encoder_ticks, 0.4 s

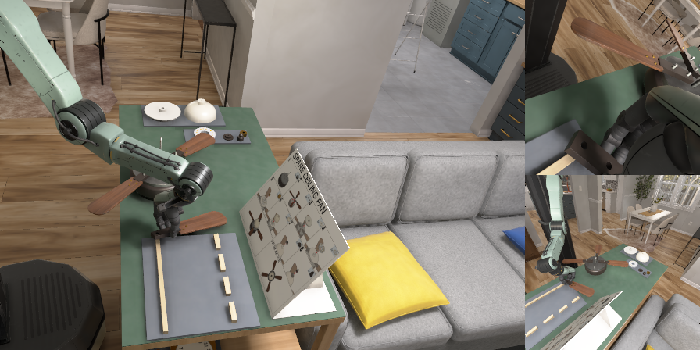R joints 45 33 56 15 -113 -147, 460 -342 56, 5 -15 -99, -25 96 -15, 20, tips 19 35 148, 31 73 150, 9 75 150, -14 51 67. Torso joints 803. Base. Camera 172 -1248 1014, 43 68 -60, 89 -42 16
2563,2423,2682,2224,768,375,20,19,35,148,31,73,150,9,75,150,-14,51,67,803,0,0,2048

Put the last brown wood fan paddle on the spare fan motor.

2560,2365,2842,2330,759,583,5,24,69,135,28,56,144,7,58,143,-14,51,68,804,0,0,2048
